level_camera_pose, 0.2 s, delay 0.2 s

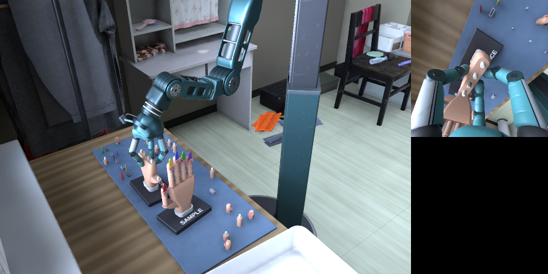R -196 657 922, -5 100 -5, 82 7 56, 24, tips 0 -29 152, 13 8 148, -14 8 148. Base. Camera 783, -2 53 85, 100 4 0
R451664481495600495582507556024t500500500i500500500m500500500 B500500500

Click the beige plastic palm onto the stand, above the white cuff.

R451664480497600497582504556026t500499500i501501500m499501500
